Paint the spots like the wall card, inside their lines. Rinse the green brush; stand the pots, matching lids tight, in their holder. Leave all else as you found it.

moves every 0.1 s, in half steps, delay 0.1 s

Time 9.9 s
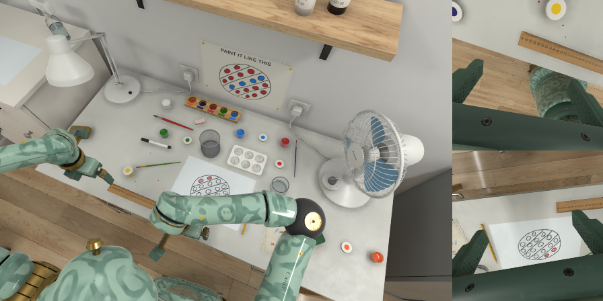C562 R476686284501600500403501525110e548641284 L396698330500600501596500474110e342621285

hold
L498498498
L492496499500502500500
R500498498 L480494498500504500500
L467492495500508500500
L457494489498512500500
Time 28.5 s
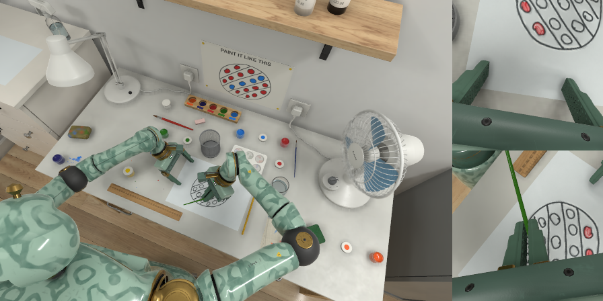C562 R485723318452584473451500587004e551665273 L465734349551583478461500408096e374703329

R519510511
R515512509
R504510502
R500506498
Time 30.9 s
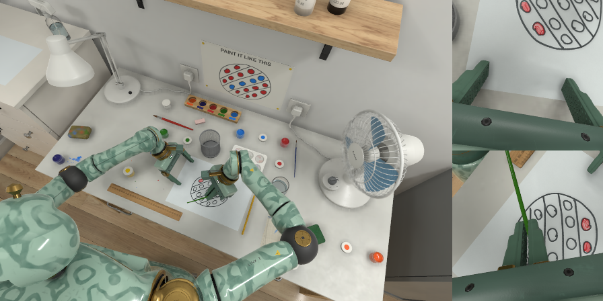C562 R487725321452584473451500587004e550665274 L465734349551583478461500408096e374703329

R503500492
R499500490
R495500492
R492496497
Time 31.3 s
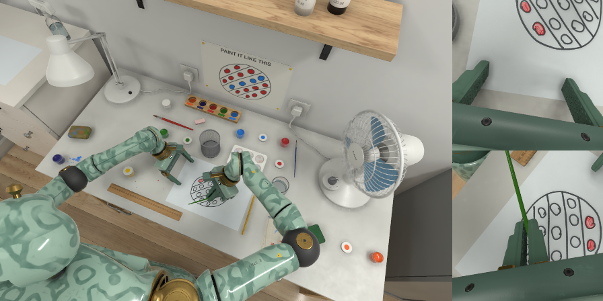C562 R488725319452584473451500587004e551665272 L465734349551583478461500408096e374703329

R490492497
R486492479
R483500463
R488506471
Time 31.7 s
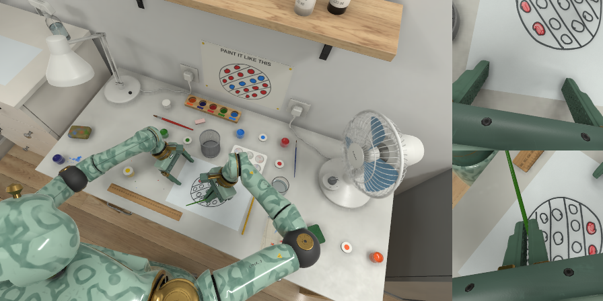C562 R486724316453584473451500587004e552665270 L465734349551583478461500408096e374703329

R497508490
R502506498
R502502496
R496498496
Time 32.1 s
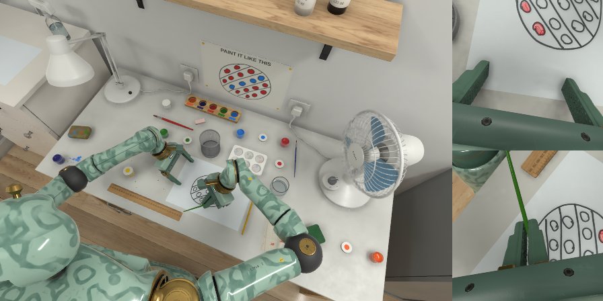C562 R485725313452584473451500587004e552666269 L465734349551583478461500408096e374703329

R492498499
R494500504
R499500508
R503500508
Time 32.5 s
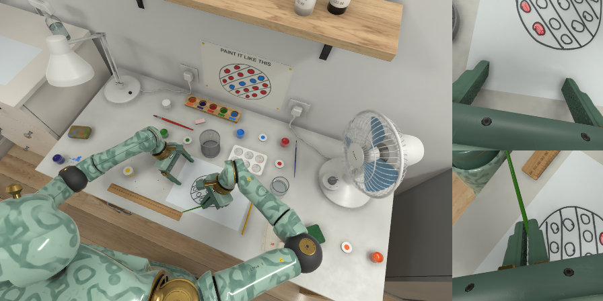C562 R484725313452584473451500587004e552666270 L465734349551583478461500408096e374703329

R508500505
R510500499
R509500493
R503500492
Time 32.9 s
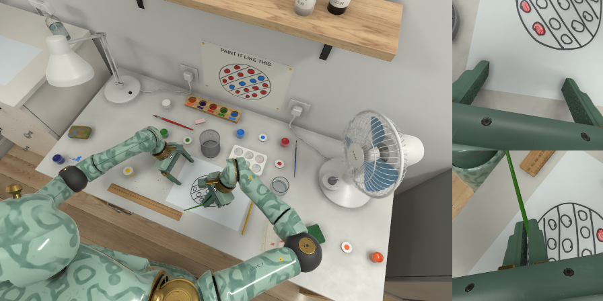C562 R485725314452584473451500587004e552666269 L465734349551583478461500408096e374703329

R497500492
R494500494
R492500495
R490500499
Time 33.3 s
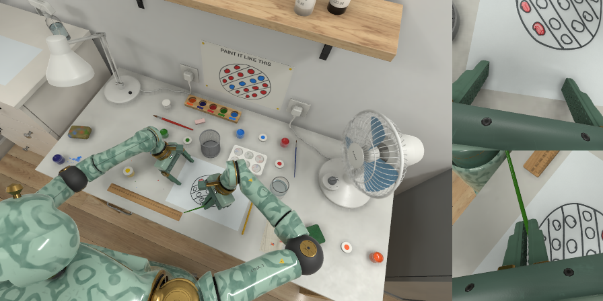C562 R485725312452584473451500587004e553666268 L465734349551583478461500408096e374703329

R490498503
R493498507
R495500508
R501500510
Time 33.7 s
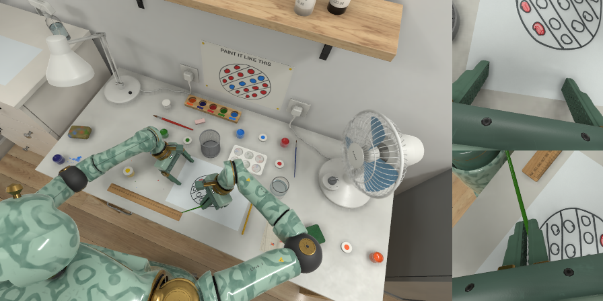C562 R483725312452584473451500587004e552666269 L465734349551583478461500408096e374703329

R505500510
R509500507
R510500503
R510500501e502488498
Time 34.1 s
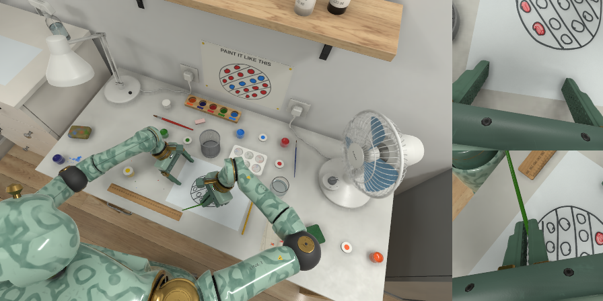C562 R484725314452584473451500587004e552666270 L465734349551583478461500408096e374703329

R510500499e502490496
R508500495
R503500490
R497500490
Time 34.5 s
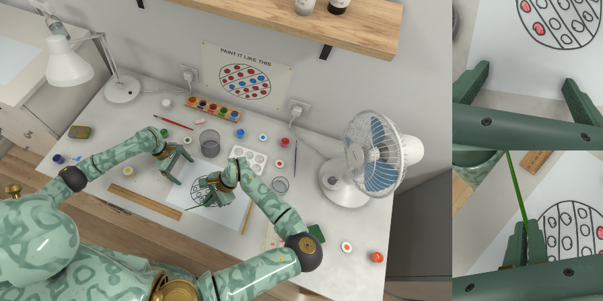C562 R486725314452584473451500587004e552665269 L465734349551583478461500408096e374703329

R495498492
R494494496
R490490501
R475490516
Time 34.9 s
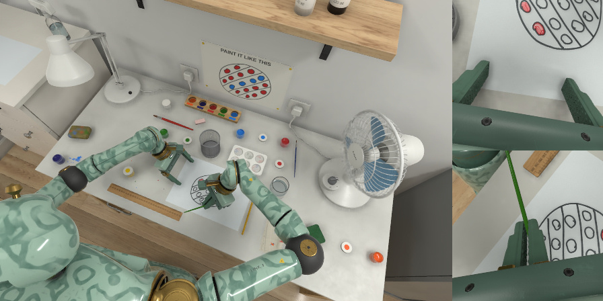C562 R485724312452584473451500587004e552665269 L465734349551583478461500408096e374703329

R462492531
R472496524
R491498509
hold
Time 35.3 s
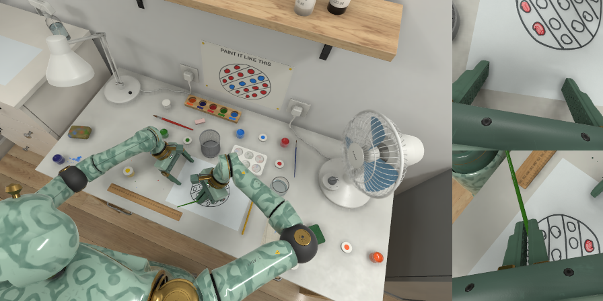C562 R479723317453584473451500587004e550665275 L465734349551583478461500408096e374703329

L498508500
hold
R502504502 L498510500
R504508502
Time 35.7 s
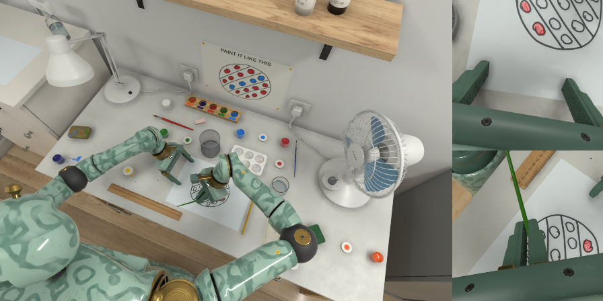C562 R479723317452584473451500587004e550665274 L465734349551583478461500408096e374703329

R504512502
R502510500
R500506498
R500500496
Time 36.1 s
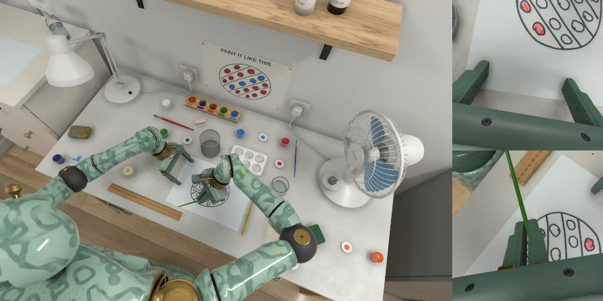C562 R480725317452584473451500587004e550666274 L465734349551583478461500408096e374703329

R496500496
R492500501
R494500504
R498498506
